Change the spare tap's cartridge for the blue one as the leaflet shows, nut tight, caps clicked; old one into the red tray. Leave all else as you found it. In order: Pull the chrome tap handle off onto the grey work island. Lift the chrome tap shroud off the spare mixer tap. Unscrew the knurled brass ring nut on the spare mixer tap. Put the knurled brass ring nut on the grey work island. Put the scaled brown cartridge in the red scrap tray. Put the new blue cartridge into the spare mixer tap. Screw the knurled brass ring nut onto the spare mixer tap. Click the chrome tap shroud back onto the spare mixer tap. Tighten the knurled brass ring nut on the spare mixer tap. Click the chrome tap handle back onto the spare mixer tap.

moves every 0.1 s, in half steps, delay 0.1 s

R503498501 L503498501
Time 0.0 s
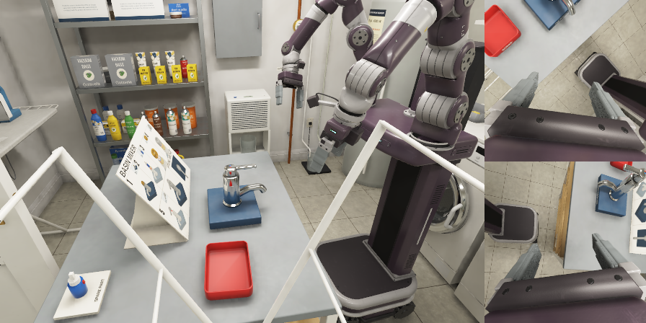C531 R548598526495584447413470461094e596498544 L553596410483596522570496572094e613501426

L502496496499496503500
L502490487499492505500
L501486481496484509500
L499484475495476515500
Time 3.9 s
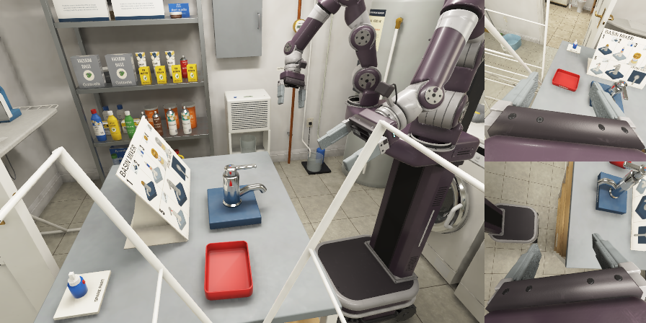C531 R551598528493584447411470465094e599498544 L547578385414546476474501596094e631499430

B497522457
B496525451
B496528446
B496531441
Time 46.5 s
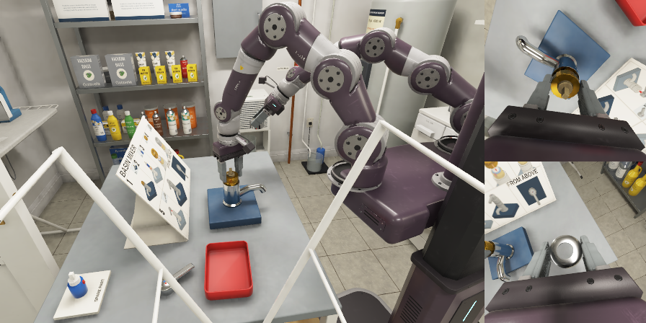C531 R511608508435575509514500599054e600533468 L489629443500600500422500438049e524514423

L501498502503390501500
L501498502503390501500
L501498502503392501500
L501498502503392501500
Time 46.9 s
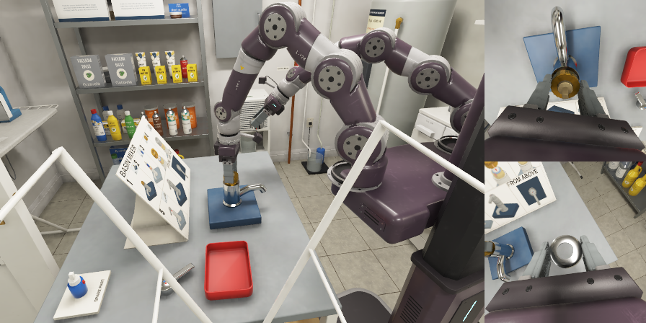C531 R511608508435575509514500599054e600533468 L489629443500600499493500400049e524514423

L501498502503390501500
L503498501503390501500
L503498501503392501500
L503498501503392501500
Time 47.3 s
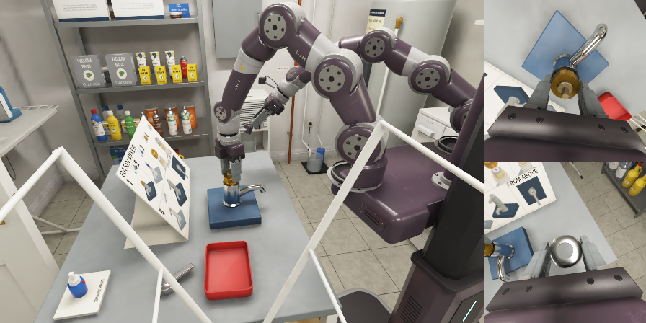C531 R511608508435576509514500599054e600533468 L489629444500600499569499428049e524514423

L503498501503394501500
L503498501503392501500
L503498501501390502500
L503500501501394502500
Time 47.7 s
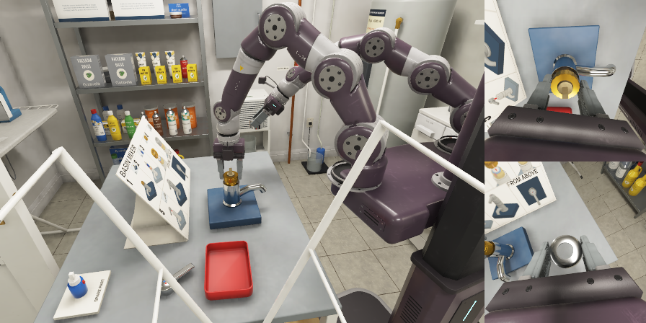C531 R511608508435576509514500599054e600533468 L489629444501600500600499502049e524514423

L503500501501392502500
L503500501501400502500
L503500501501438502500
hold
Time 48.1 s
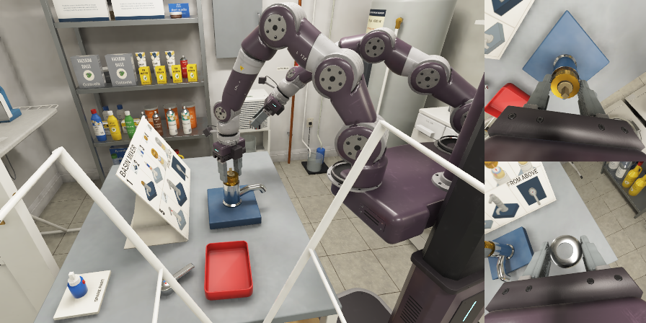C531 R511608508435576509514500599054e600533468 L489629444500600500572500570049e524514423

hold
L503500501500500500500
hold
hold
L503500501500502500513
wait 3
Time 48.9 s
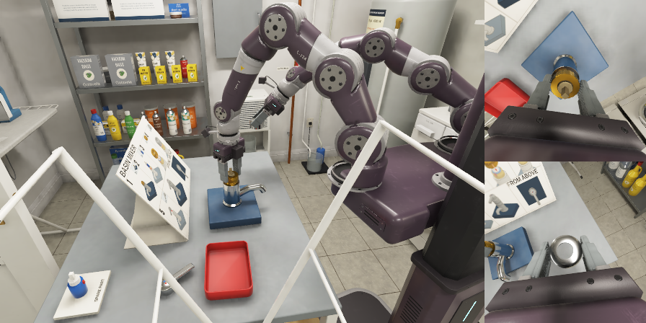C531 R511608508435575509514500599054e600533468 L489629444500600500569500573049e524515423

hold
L503498498
L503496498500508500500
L503496498500546500500
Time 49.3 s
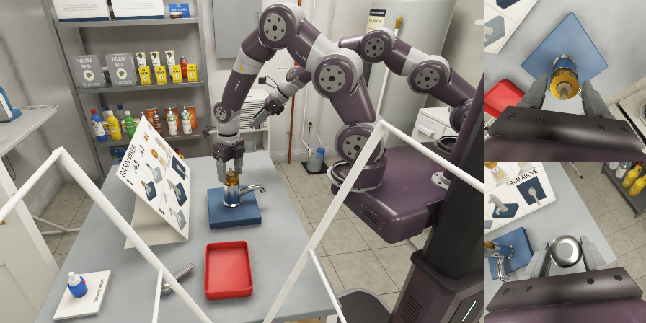C531 R511608508435576509514500599054e600533468 L489630444500600500569500572062e524515423

L503498498499586503500
L502498499499604503500
L502498499500606500500
L502498499500608500500
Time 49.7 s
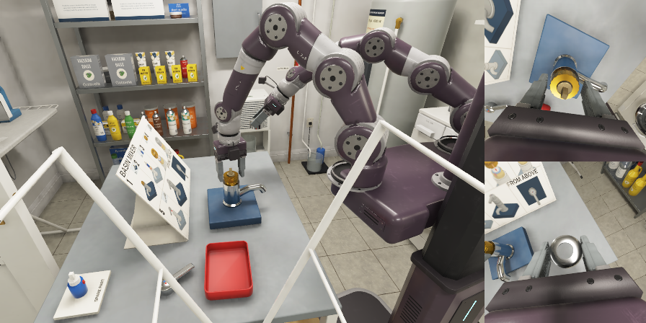C531 R511608508435576509514500599054e600533468 L489629444500600500597500525062e525514423

L502498499500608500500
L502496499500608500500
L503498498498608501500
L503498498498608501500
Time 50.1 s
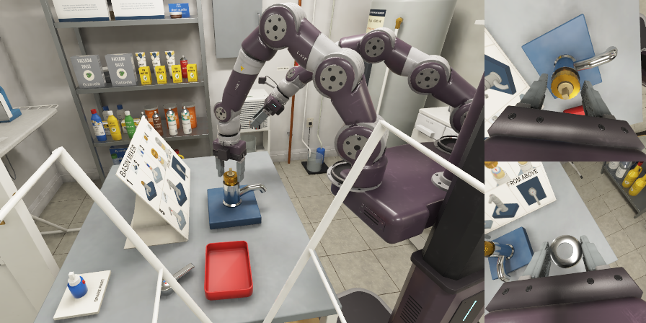C531 R511608508435576509514500599054e600533468 L489629444500600500585500447062e525515423

L502498499500608500500
L502498499500608500500
L503498498500606500500
L503498498498606501500
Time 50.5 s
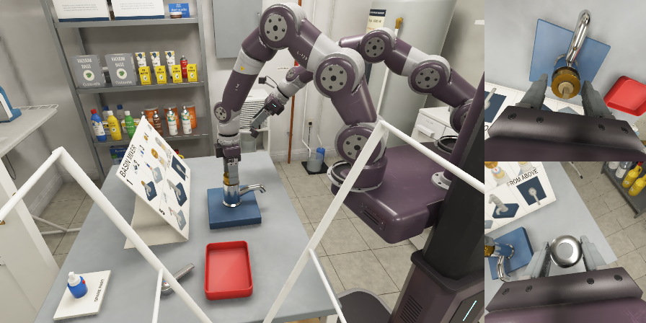C531 R511608508435576509514500599054e600533468 L489630444500600500517500401062e525515423

L502498499498608501500
Re498504501 L503498501500606500500e493498504
L503498498500608500500
L502498499498608501500
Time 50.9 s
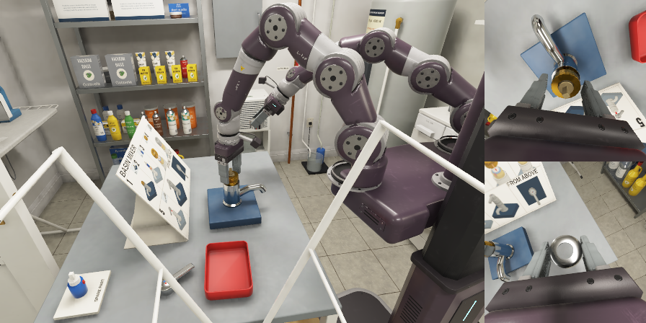C531 R511608508435575509514500599054e600533468 L489629444500600500439500420062e524514423

L502496499498608501500
L503496498500606500500
L502498499500606500500
L502498499499608503500
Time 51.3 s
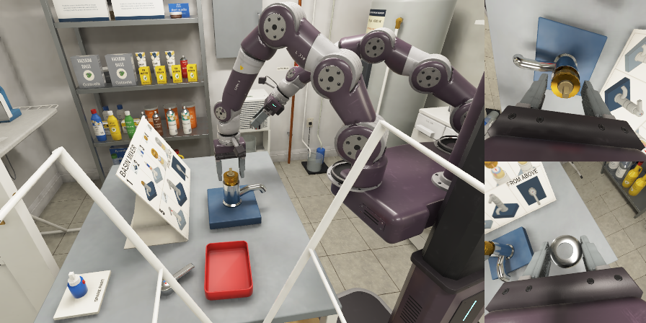C531 R511608508435576509514500599054e600533468 L489629444500600500400500491062e524514423

L503498498499606503500
L503498498500606500500
L502498499500608500500
L502498499498608501500
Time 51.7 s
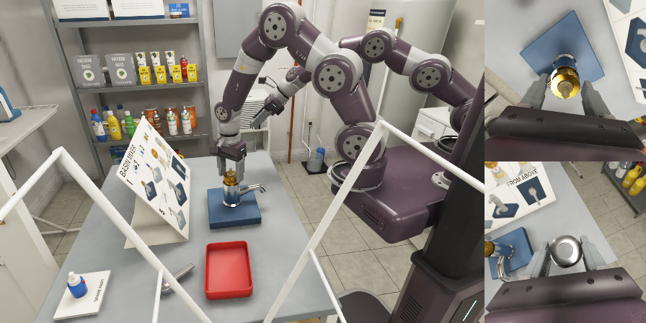C531 R511608508435576509514500599054e600533468 L489629444500600500425500566062e524514423

L503498501498608501500
L503498501500608500500
L503498498500598500500
L502496496500562500500
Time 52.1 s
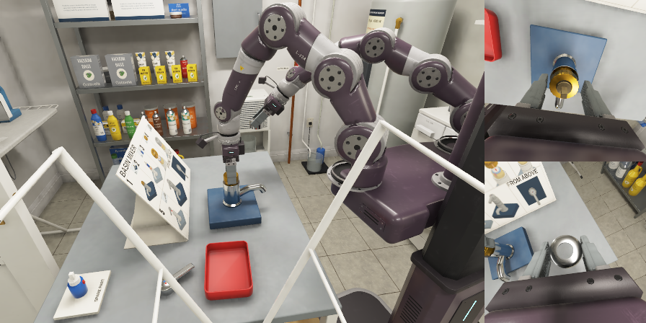C531 R511608508435576509514500599054e600533468 L489630444500600500498500600062e524515423

L503496498500522500500
hold
L502498499501500502460
L502498499501498502460
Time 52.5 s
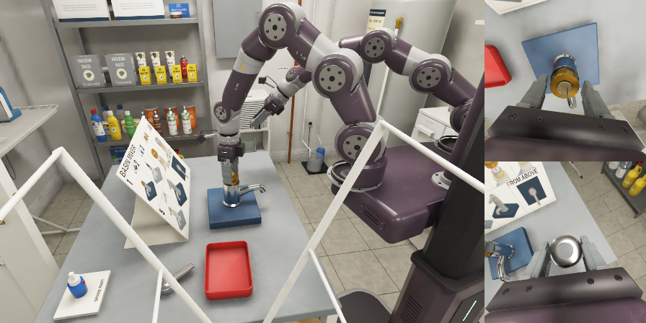C531 R511608508435576509514500599054e600533468 L489629444500600500526500596062e524514423

L503498498500498500460
L503498501500500500490
L503498501500492500490
L503498501502454499490
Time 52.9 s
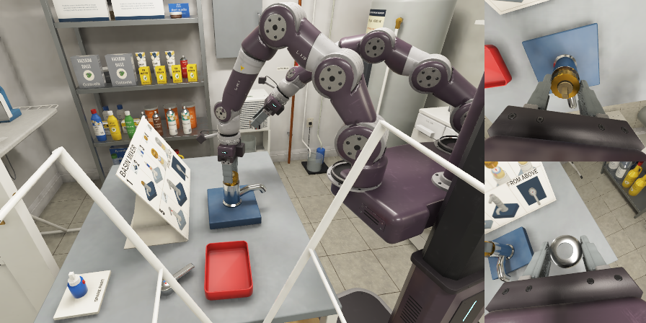C531 R511608508435576509514500599054e600533468 L489629443500600500525500597049e524514423

L503498501502414499500
L503498501502396499500
L503498501502390499500
L503498501503392501500
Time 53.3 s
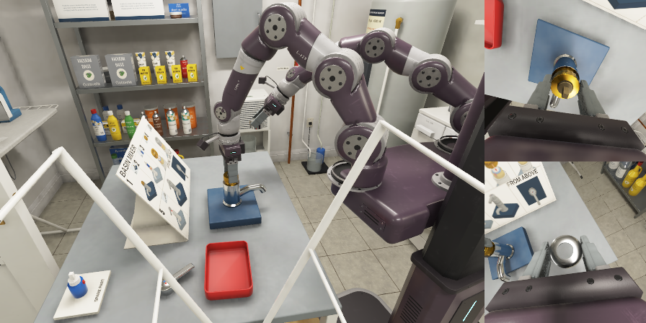C531 R511608508435576509514500599054e600533468 L489629443500600500462500593049e524514423

L503498501503392501500
L503498501503392501500
L503498501503390501500
L503500501501392502500
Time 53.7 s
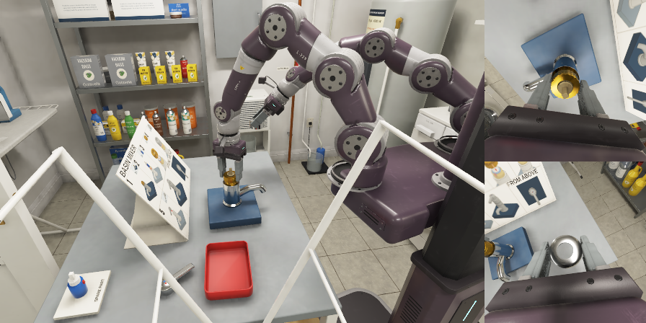C531 R511608508435576509514500599054e600533468 L489629443500600500406501535049e524514423

L503500501501392502500
L503500501501392502500
L503500501501390502500
L503500501501392502500
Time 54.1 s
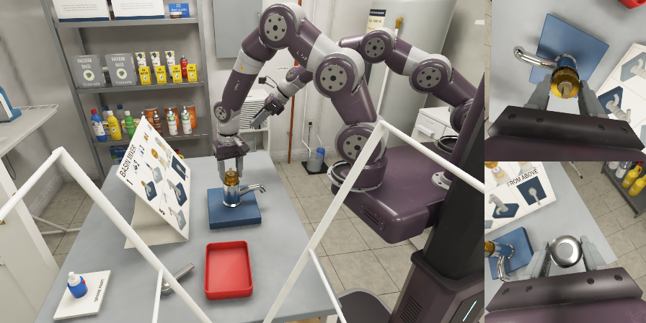C531 R511608508435576509514500599054e600533468 L489629443500600500411500454049e524515423

L503500501501394502500
L503500501501392502500
L503500501503390501500
L503500501502390499500
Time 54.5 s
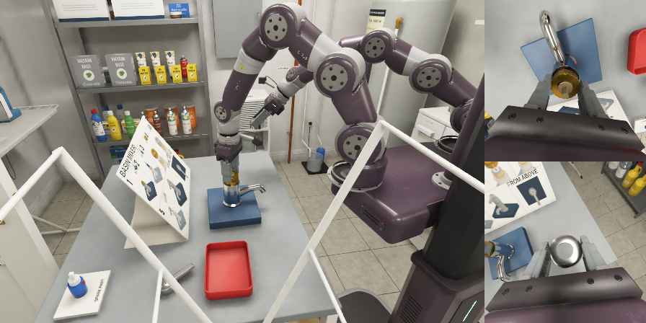C531 R511608508435575509514500599054e600533468 L489629443500600500473500404049e525515423

L503500501502392499500
L503500501503390501500
Re500504500 L503500501503392501500e493498504
L503500501503392501500
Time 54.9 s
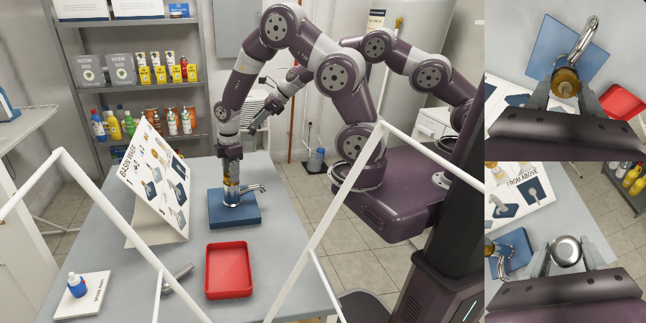C531 R511608508435576509514500599054e600533468 L489629443500600499553499415049e525515423

L503500501503392501500
L503500501503392501500
L503500501503390501500
L503500501501392502500
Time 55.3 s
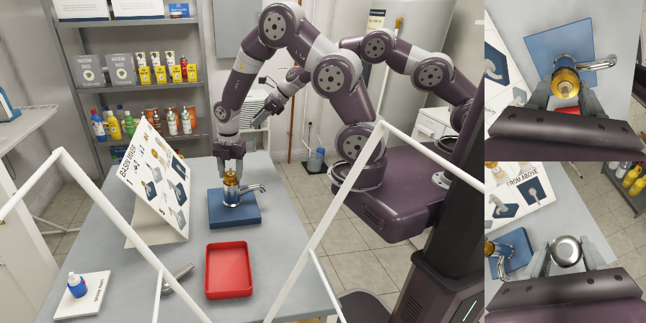C531 R511608508435575509514500599054e600533468 L489629443501600500598499481049e524514423

L503500501501392502500
L503500501501392502500
L503500501500400500500
L503498501500438500500
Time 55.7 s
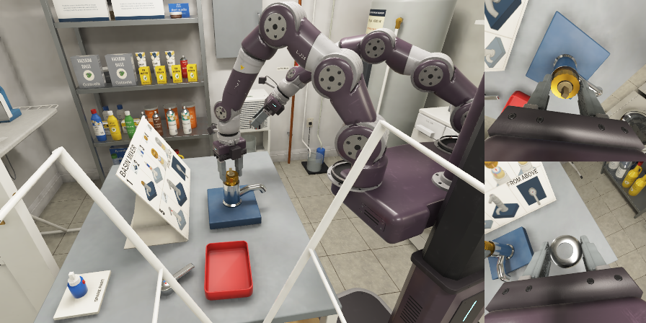C531 R511608508435575509514500599054e600533468 L489629444500600500581500559049e524514423

L503494501501478502500
L503492501
L503490501
hold
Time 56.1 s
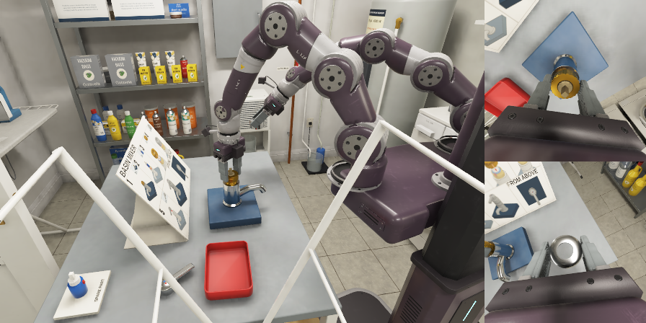C531 R511608508435576509514500599054e601533468 L489628444500600500569500573049e525514423

L502494499
hold
hold
L503482501
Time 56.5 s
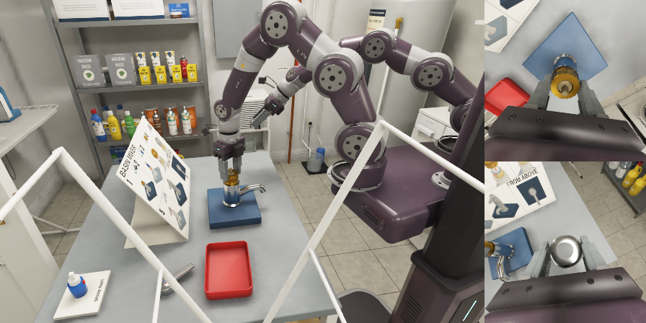C531 R511608508435576509514500599054e601533468 L489628444500600500569500573049e525513422

L504468500
L503454498
L503446498
L501442502
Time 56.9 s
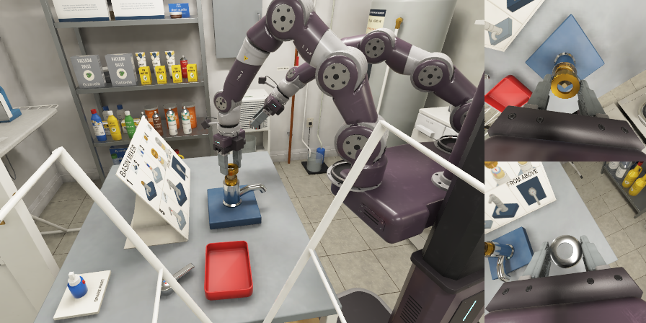C531 R511608508435576509514500599054e601533468 L489620444499600500569500572049e528510421

L500450507499502498500
L489472529499504498500
L480498553500506500500
L474528571500512500500
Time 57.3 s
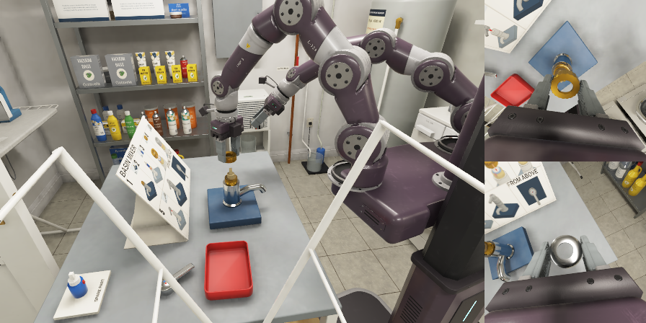C531 R511608508435575509514500599054e600533468 L487613448500600500570500571049e532507420

L470550580503516501500
L470562580503518501500
L473570576501520502500
L475576572502520503500
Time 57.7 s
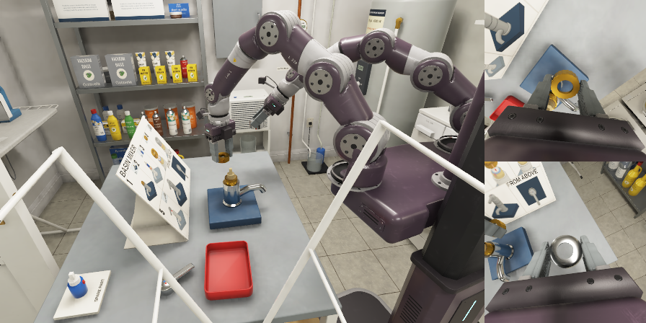C531 R511608508435575509514500599054e601533468 L481624466501600499579500562049e523519432

L476580567504520502500
L479584559504520502500
L480590553503518501500
L485586539501512502500
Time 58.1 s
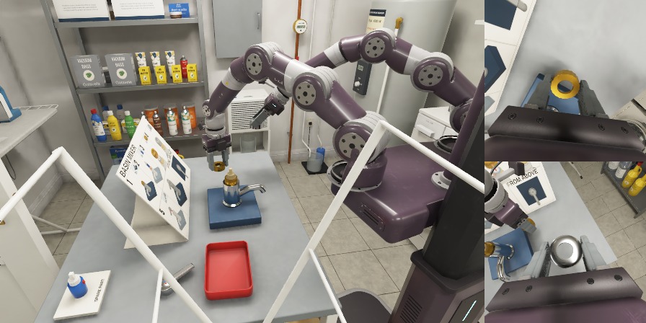C531 R511608508435575509514500599054e601533468 L476643480501600499587500549049e516537443

L492580523502508503500
L499560510
L501538502
L502522499
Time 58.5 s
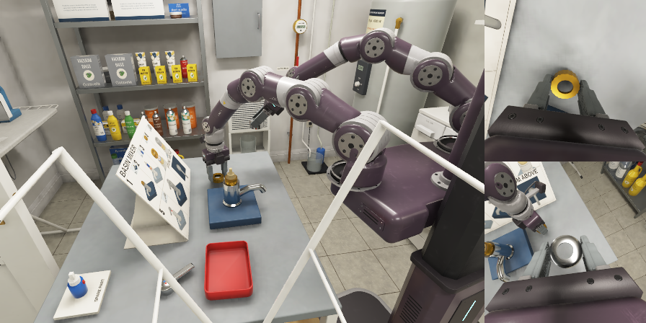C531 R511608508435576509514500599054e601533468 L474659485500600499589500545049e512553449

L502512499
L503504498500502500500
hold
hold
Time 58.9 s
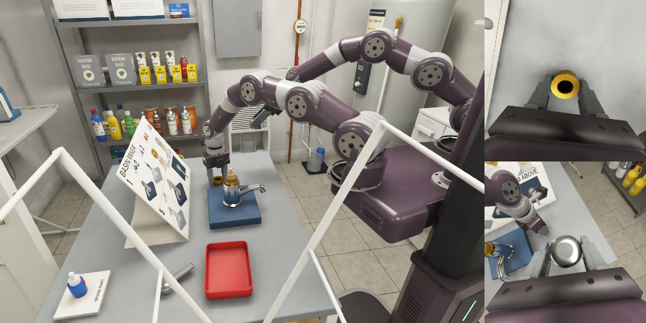C531 R511608508435576509514500599054e601533468 L474661485500600500590500544049e512556449

hold
L502498499
L502498499500500500521
hold
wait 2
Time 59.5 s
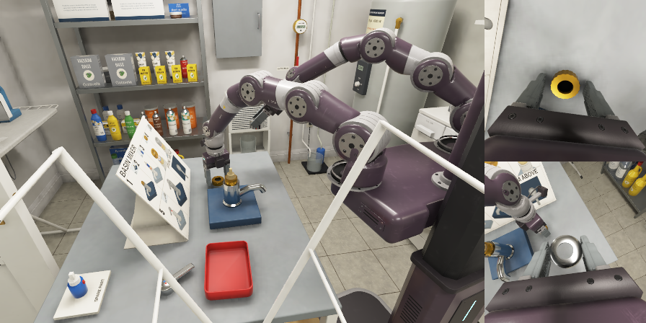C531 R511608508435576509514500599054e601533468 L474661485500600500590500544070e512557449

L503490498
L503478498501498502500
L505456493504496502500
L510432481506496506500
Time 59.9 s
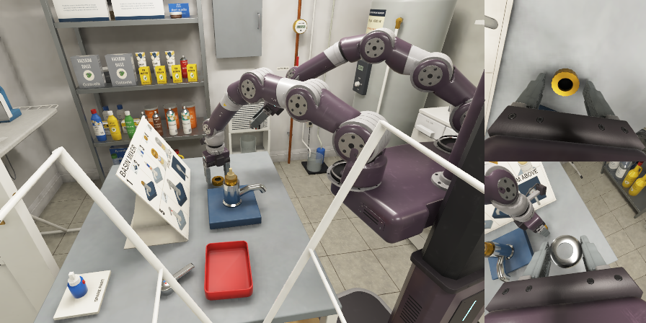C531 R511608508435576509514500599054e601533468 L474659484500600500589500545070e512555449

L516416468510492510480
L521410453514488513500
L524412442518484515500
L527416438521482516500
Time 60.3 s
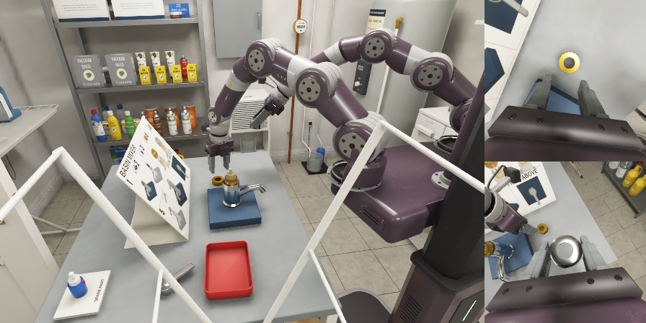C531 R511608508435576509514500599054e601533468 L477641477491599510586503552050e517535442

L529422435521482516500
L530426432522484515500
L530430427521484513500
L530434420520484514500
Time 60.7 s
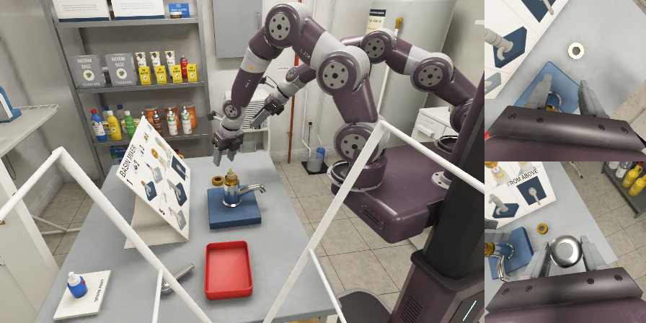C531 R511608508435576509514500599054e600533468 L483624463477594525578503563050e528515426

L533444421516488512500
L531456426511492507500
L526472441509494504500
L515494461505496501500e529502474
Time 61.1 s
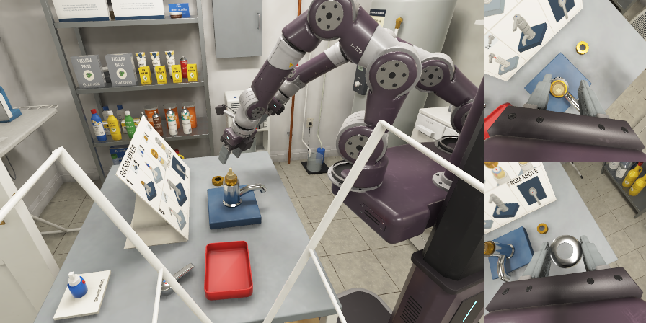C531 R511608508435575509514500599054e600533468 L489613447467588534572501569050e547509408

L507504480e505500493
Le497498499
L503500498
hold
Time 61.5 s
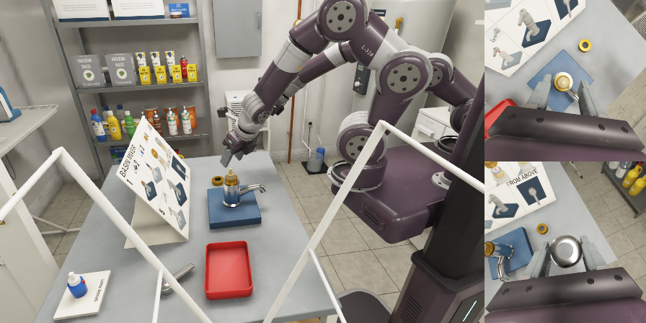C531 R511608508435576509514500599054e600534468 L489613443466588535571500570050e551509405

hold
hold
L500508500
L497520502
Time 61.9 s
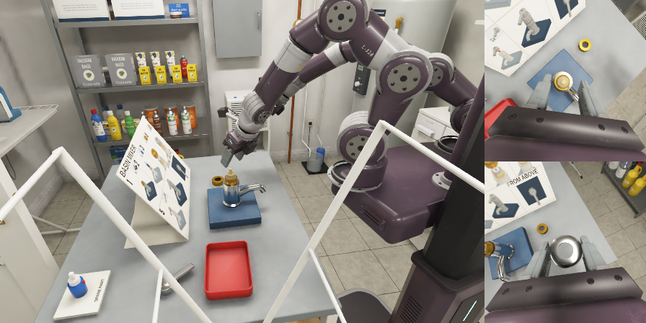C531 R511608508435575509514500599054e600533468 L490613443466588535571500570050e551509405

L495532503e480524509
Re500500500 L494542506e478532510
Re498498501 L496538505e484534509
L498526504e488522507
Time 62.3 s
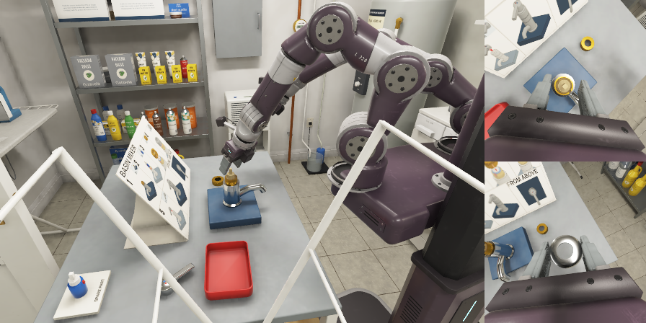C531 R511608508435575509514500599054e601534468 L488622444467588534571499570050e547515406

L499516503
L500510500
hold
L502500499
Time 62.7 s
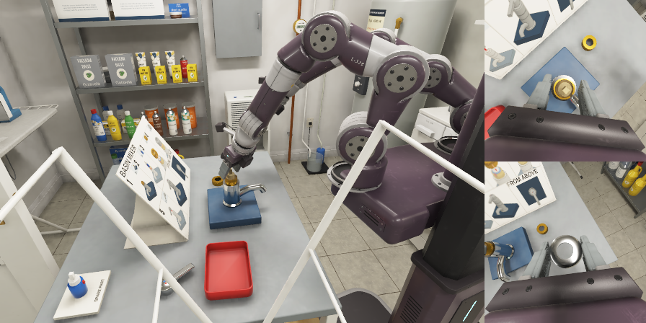C531 R511608508435575509514500599054e600533468 L487626445467588535571500570050e545519408

hold
L503498501501500502460
L503496498501500502460
L503496498500500500468
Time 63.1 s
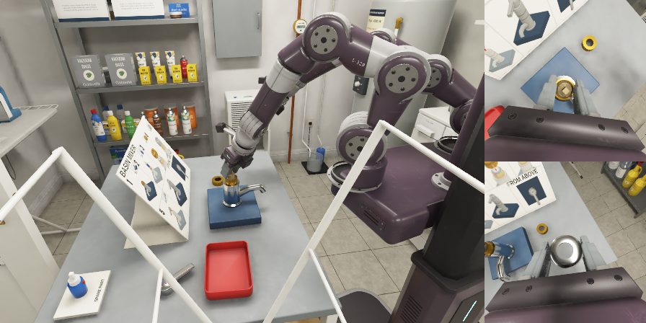C531 R511608508435576509514500599054e600533468 L487626445466587535571500570024e545519407

hold
hold
hold
L503486498
L503472498
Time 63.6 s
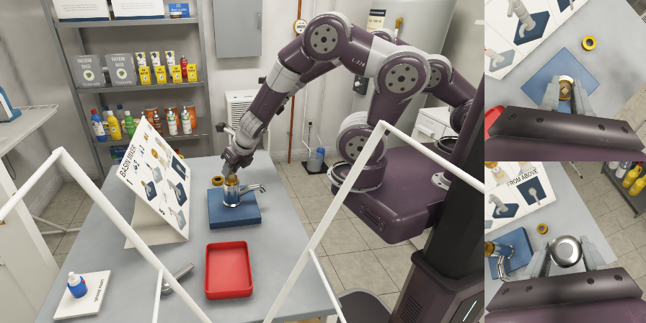C531 R511608508435576509514500599054e600533468 L487626445466587535571500570024e545519407

Re500500500 L503460498e497460502
L503450498
L502446499
L501448495500498500500
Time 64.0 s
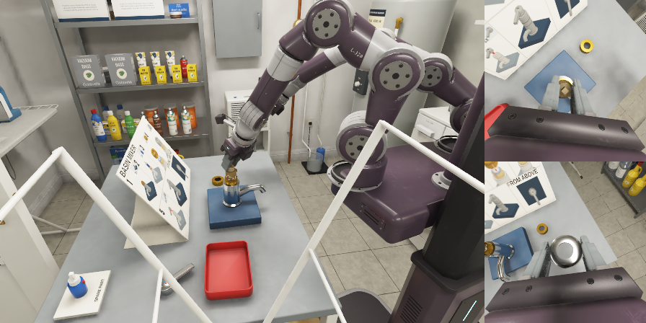C531 R511608508435576509514500599054e600533468 L487617445466587535571500570024e546511407

L502456480500496500500
L502470460500492500500
L501488430500486500500
L499506406500478500500e508498474
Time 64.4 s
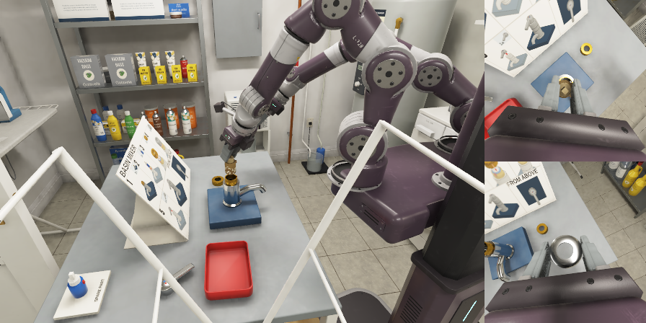C531 R511608508435576509514500599054e600533468 L487608441465587534569500572024e549503405

L499520399498472501500e499504478
L498528397497468499500e495510480
Re500502500 L500534396497466499500e494518478
Re500496500 L500536401498466501500e491522477
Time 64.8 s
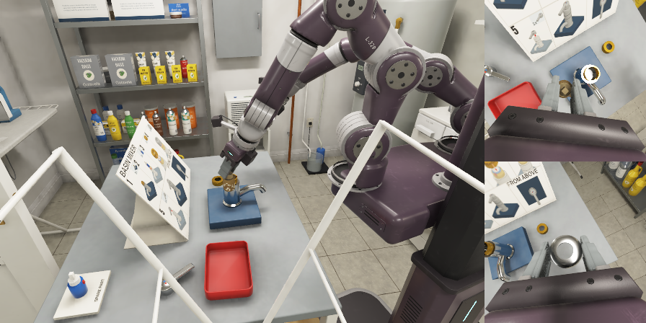C531 R511608508435576509514500599054e600534468 L486612420459587527554499584024e550504399

Re498496501 L500538401498464501500e487526478
Re499498503 L500540401497464499500e483528475
L502544400497466499500e474532471
Re500500500 L502548404497468499500e472536468
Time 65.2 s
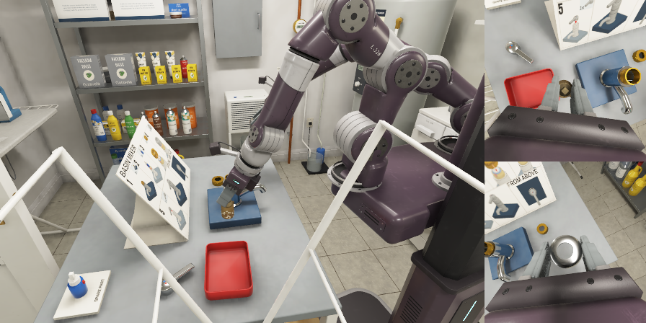C531 R511608508435575509514500599054e600533468 L485621398454587516531499595024e547509394

L502550411498474501500e466538462
L501546423498480501500e466538462
Re500502500 L502538448497488499500e480534474
L503524473497494499500e490526487
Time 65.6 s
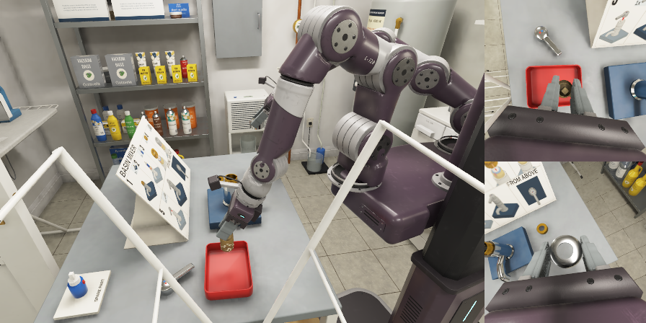C531 R511608508435576509514500599054e600533468 L485632380452587507512499599024e539517385

L503510489498496501500
L502502496
hold
hold
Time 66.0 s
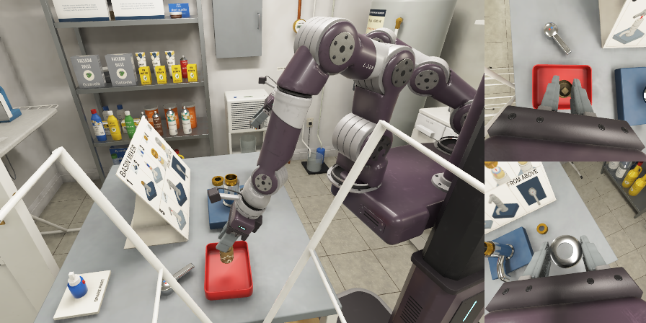C531 R511608508435575509514500599054e600533468 L485635376452587504509500600024e538520384

hold
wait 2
L504500500
hold
hold
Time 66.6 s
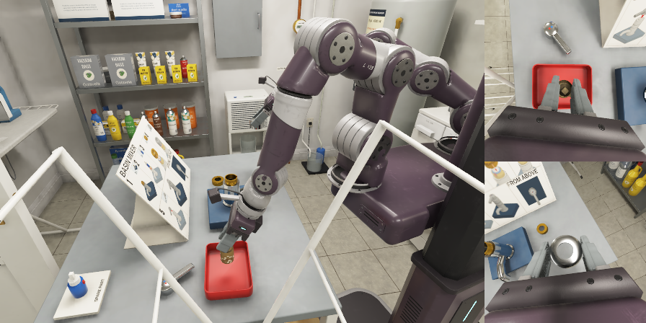C531 R511608508435576509514500599054e600533468 L485636377452588505509500600024e538520384

hold
L502510499
L502526499
L502542499
L502548499
